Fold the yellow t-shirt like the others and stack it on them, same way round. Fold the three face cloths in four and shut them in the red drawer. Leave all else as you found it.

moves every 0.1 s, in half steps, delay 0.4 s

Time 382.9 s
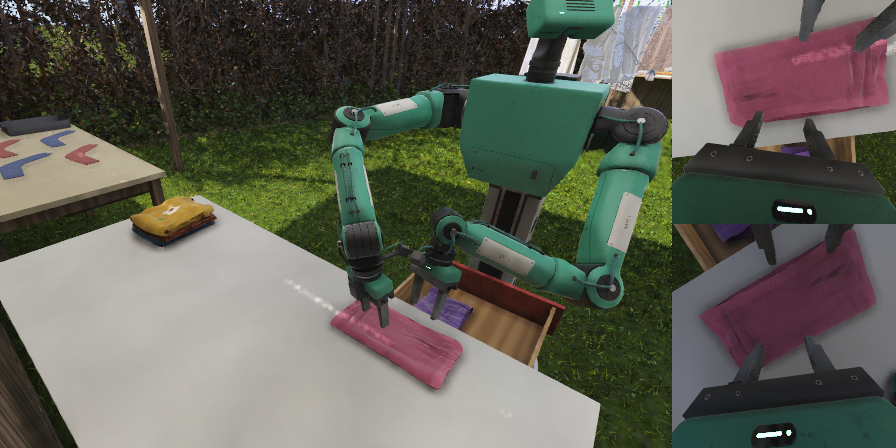C529 R528648401520598504557492418060e517562484 L556649411486597481444508582061e650627414

R511528489502484504500 L487526506504484502500
R507514495 L496516503
R504504498 L500504502500498502500
L502498502
hold
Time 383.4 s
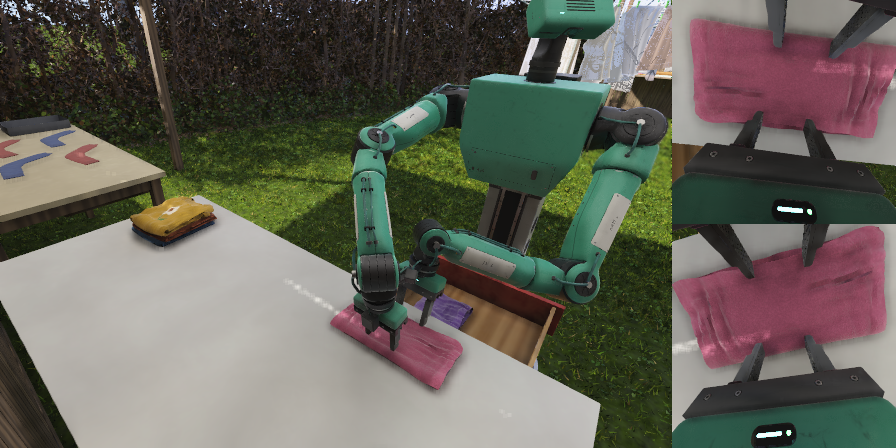C529 R532657394514598514575499433060e528569474 L550657413488598485426501567061e646630420

hold
hold
hold
R502496504
hold
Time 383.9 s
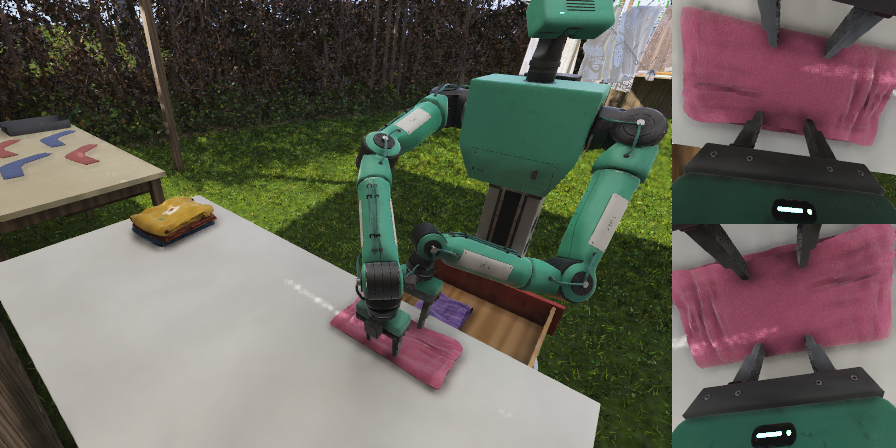C529 R532660393512598515577500436060e531571472 L549660414488598485423500564061e646631422

hold
hold
R500504500 L502504502
R500508498 L502508504
R502506500 L502506504
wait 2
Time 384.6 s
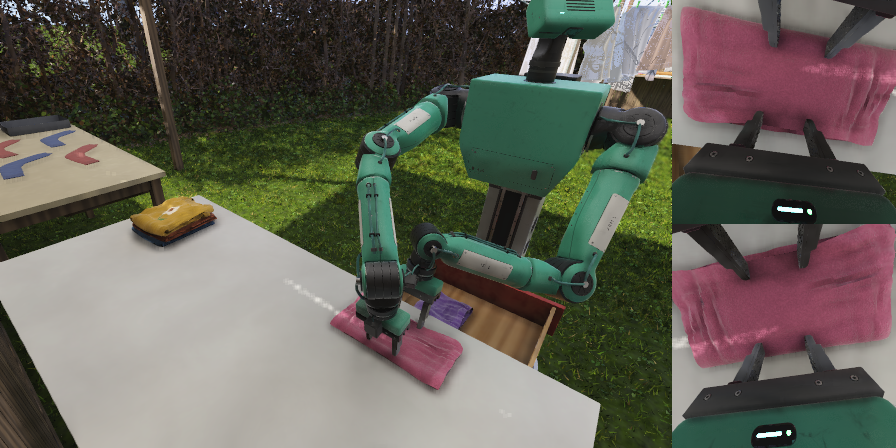C529 R532659393512598515577500436060e531571473 L549660414488598485423500564061e646631422

hold
R502500502 L502500500
R502504502 L502504500
R504504502 L500506500
R504504502 L500504500
R502506502 L500504500
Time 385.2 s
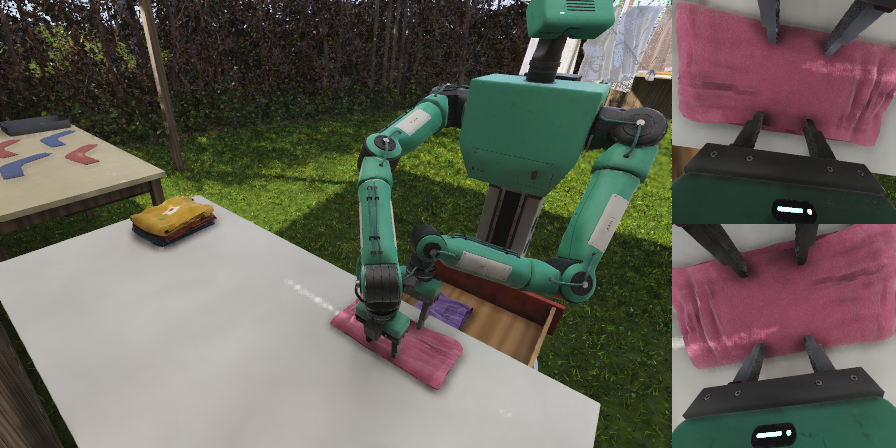C529 R532661393512598515577500436060e532572472 L549661414488598485423500564061e646631422

R502504502
L500502500
L500504500
R504504502
R504506502500500498491 L502502500500500500490
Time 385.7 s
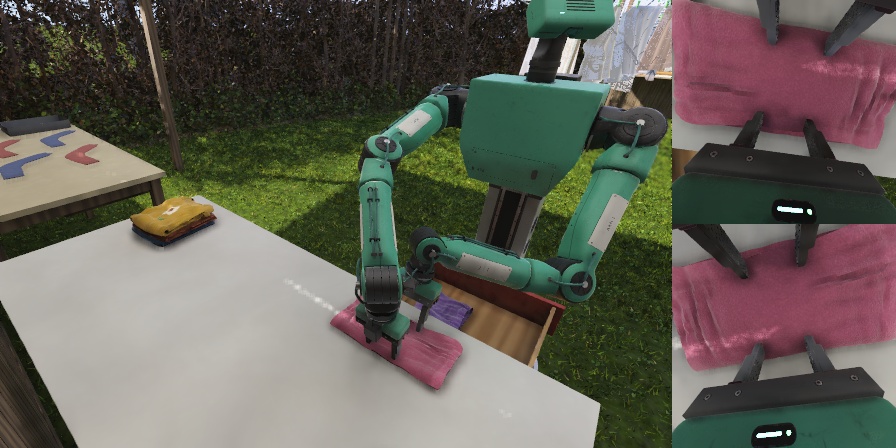C529 R532662393512598515577500436060e532573472 L549662414488598485423500564060e647631423

L502504500500500500490
hold
hold
R502504504
hold
hold
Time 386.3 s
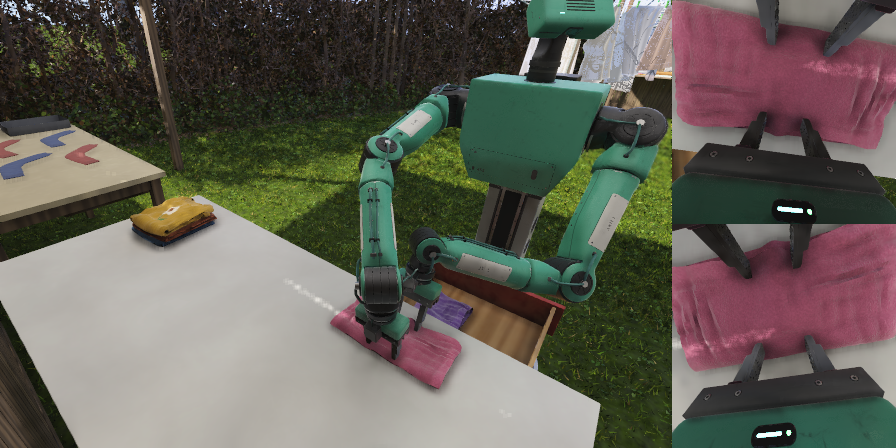C529 R532662393512598515577500436060e533574472 L549663414488598485423500564051e647631423

R504506502 L502504500500500498503
R504506502500500500493 L502504500500500498494
hold
R502504504 L502504500500500500500
hold
R502506504500500500493 L502506498500500500493
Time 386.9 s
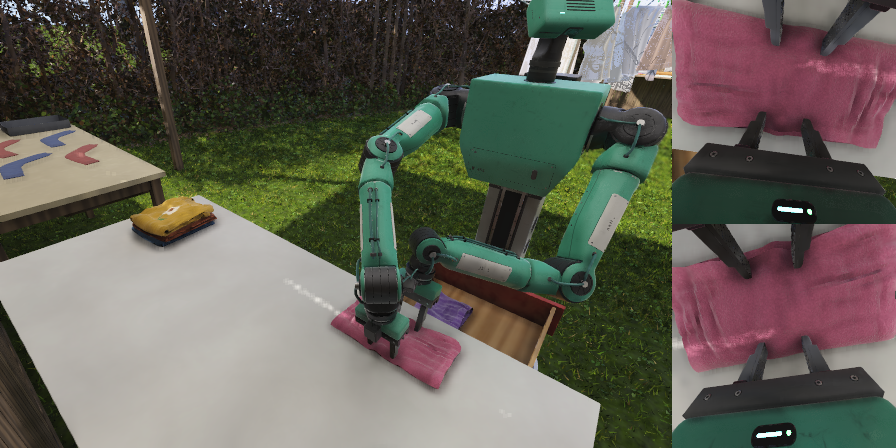C529 R532662393512598515577500436051e533574472 L549663414488598485423500564053e646631423

hold
R502506504500498500492 L502504500500500500492
hold
R502504504500500500493 L502504500500500498493
hold
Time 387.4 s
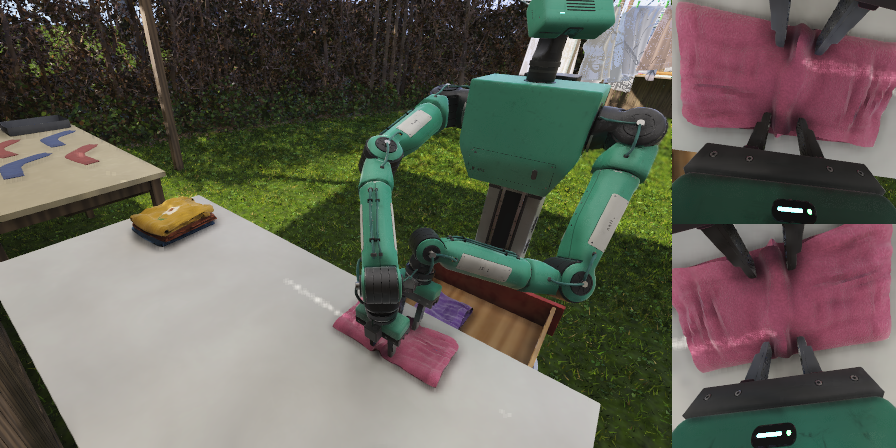C529 R532662393512598514577500436038e533574472 L549663414488598486423500564039e646631423

R502506502500500500492 L502506500500500500492
hold
R502506504500500500491 L502504500500500500491
R502506504500500500491 L502504500500500500491
R502506502500500500494 L502506502500500500493
